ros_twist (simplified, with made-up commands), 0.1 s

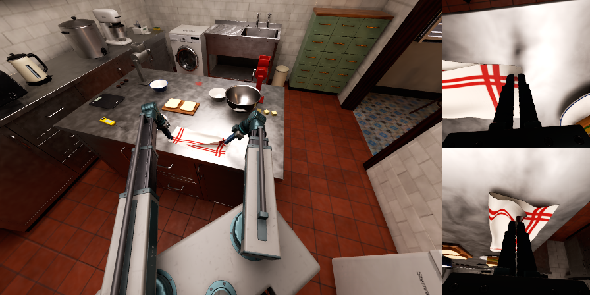R 503 -345 56, 39 43 -81, -74 67 0, 2. L 741 -70 15, 4 -16 -99, 71 70 -8, 6. Camera 26 -39 705, 54 -31 -78, -49 -87 0

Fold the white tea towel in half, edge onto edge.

right_twist: {linear: {x: -0.018, y: 0.013, z: 0.001}, angular: {x: 0.00, y: 0.00, z: 0.00}}
right_gripper: {position: 0.005}
left_twist: {linear: {x: 0.000, y: 0.000, z: 0.000}, angular: {x: 0.00, y: 0.00, z: 0.00}}
left_gripper: {position: 0.008}
